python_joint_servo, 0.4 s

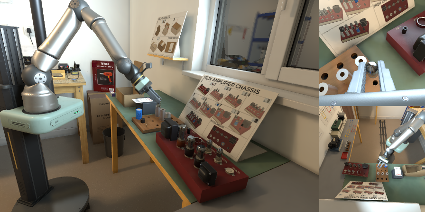R joints -62 31 -54 123 133 18 -112, 598 148 158, 74 11 -67, 15 -99 0, 19. Torso joints 463. Base. Camera 818 -646 411, -24 91 -33, 96 28 6
arm.servo_j([-1.087, 0.545, -0.941, 2.149, 2.315, 0.316, -1.963])
arm.gripper.move(0.019)
torso.move(0.463)
base.move(0.000, 0.000, 0.000)

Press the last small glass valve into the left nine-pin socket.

arm.servo_j([-1.089, 0.568, -0.945, 2.154, 2.340, 0.337, -1.975])
arm.gripper.move(0.000)
torso.move(0.482)
